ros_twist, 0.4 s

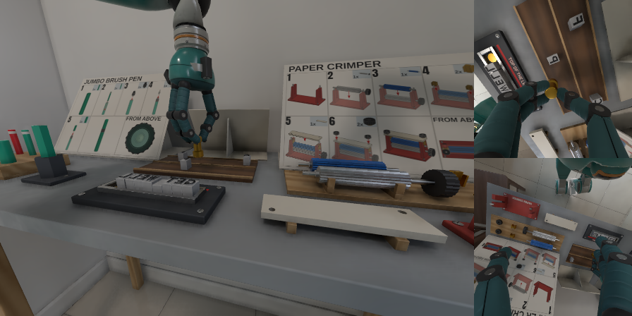R 322 -187 1123, 0 0 -100, 0 100 0, 126, tips 0 -75 146, 12 74 147, -12 74 147. L 513 27 888, -1 0 -100, 71 -70 -1, 10, tips 0 14 144, 12 -13 146, -12 -13 146. Base. Camera 184 -12 925, 96 -12 -26, -13 -99 0

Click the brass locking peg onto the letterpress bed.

right_twist: {linear: {x: 0.000, y: 0.000, z: 0.000}, angular: {x: 0.00, y: 0.00, z: 0.00}}
right_gripper: {position: 0.126}
right_thumb: {thumb_x: 0.000, thumb_y: 0.000, thumb_z: 0.000}
right_index: {index_x: 0.000, index_y: 0.000, index_z: 0.000}
right_middle: {middle_x: 0.000, middle_y: 0.000, middle_z: 0.000}
left_twist: {linear: {x: -0.097, y: 0.182, z: 0.003}, angular: {x: 0.04, y: 0.04, z: 0.08}}
left_gripper: {position: 0.000}
left_thumb: {thumb_x: 0.000, thumb_y: -0.003, thumb_z: 0.000}
left_index: {index_x: 0.000, index_y: 0.003, index_z: -0.003}
left_middle: {middle_x: 0.000, middle_y: 0.003, middle_z: 0.000}
cmd_vel: {linear: {x: 0.000, y: 0.000}, angular: {z: 0.000}}
